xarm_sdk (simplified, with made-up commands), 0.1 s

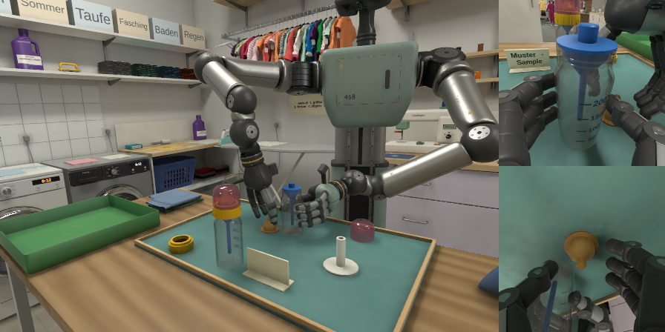R 477 -281 55, -11 21 -97, -86 -51 -1, 56, tips 0 -37 145, 23 36 147, 0 36 146, -23 36 147. L 486 -210 69, 72 -68 -17, -69 -73 0, 51, tips 0 35 144, 23 -33 147, 0 -34 146, -23 -34 146. Base. Camera 1219 -114 337, -94 -27 -19, -27 96 -5
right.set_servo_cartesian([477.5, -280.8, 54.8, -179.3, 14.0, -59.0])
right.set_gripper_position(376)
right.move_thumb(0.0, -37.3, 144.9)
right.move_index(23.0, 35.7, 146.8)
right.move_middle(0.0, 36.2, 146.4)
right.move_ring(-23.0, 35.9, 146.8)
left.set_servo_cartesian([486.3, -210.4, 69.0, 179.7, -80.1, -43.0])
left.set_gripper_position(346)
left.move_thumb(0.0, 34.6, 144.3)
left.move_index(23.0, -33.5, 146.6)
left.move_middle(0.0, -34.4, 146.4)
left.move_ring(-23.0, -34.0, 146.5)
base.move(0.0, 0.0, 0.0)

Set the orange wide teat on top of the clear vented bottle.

right.set_servo_cartesian([477.2, -281.2, 40.7, -179.2, 13.9, -59.0])
right.set_gripper_position(345)
right.move_thumb(0.0, -36.3, 144.9)
right.move_index(23.0, 34.7, 146.8)
right.move_middle(0.0, 35.2, 146.4)
right.move_ring(-23.0, 34.9, 146.8)
left.set_servo_cartesian([486.1, -210.3, 69.1, 179.4, -80.2, -42.7])
left.set_gripper_position(245)
left.move_thumb(0.0, 3.9, 134.4)
left.move_index(23.0, -17.2, 143.5)
left.move_middle(0.0, -15.7, 142.3)
left.move_ring(-23.0, -16.3, 142.4)
base.move(0.0, 0.1, 0.0)
